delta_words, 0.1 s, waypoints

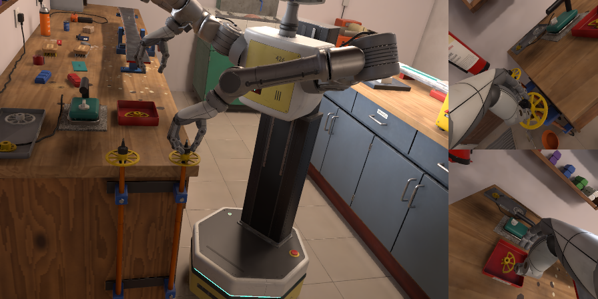R -194 393 1348, 0 100 0, -99 0 -17, 40, tips 14 22 134, 24 78 136, 7 79 136, -11 79 132. L -35 497 996, 0 100 0, 99 0 10, 18, tips 16 -33 134, 26 -66 135, 7 -68 136, -11 -63 131. Base. Camera 1450, 6 44 89, 99 -14 0

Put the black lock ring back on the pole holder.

R near 1 open 1t500500500m500501500 L right 1 down 1 near 2 tipaway 0 close 16t494484495i499507498m500506498r500499500 B500500500
